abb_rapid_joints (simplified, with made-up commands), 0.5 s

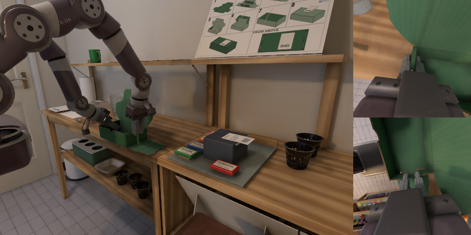R joints -1 40 14 91 -153 -35 69, 503 -121 860, 5 26 -96, 100 0 5, 18. L joints -20 24 54 88 31 -36 -15, 530 88 830, 75 5 -66, 0 -100 -7, 15. Torso joints 664. Base. Camera 10 -759 1134, 73 63 -27, 64 -76 -3
T_ROB_R: MoveAbsJ [-1.3,39.8,14.0,90.8,-153.2,-35.4,68.8], v10, fine, tool0;
T_ROB_R: g_MoveTo 17.8;
T_ROB_L: MoveAbsJ [-20.1,23.5,54.4,88.1,30.8,-35.7,-14.7], v10, fine, tool0;
T_ROB_L: g_MoveTo 15.0;
Set_torso [664.1];
Set_base [0.0,0.0,0.0];

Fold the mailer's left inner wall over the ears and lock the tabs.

T_ROB_R: MoveAbsJ [-2.4,40.4,14.0,90.6,-153.6,-35.6,70.2], v20, fine, tool0;
T_ROB_R: g_MoveTo 19.2;
T_ROB_L: MoveAbsJ [-20.5,25.5,54.9,86.8,31.4,-37.3,-15.2], v20, fine, tool0;
T_ROB_L: g_MoveTo 10.5;
Set_torso [662.2];
Set_base [0.0,-0.1,0.0];
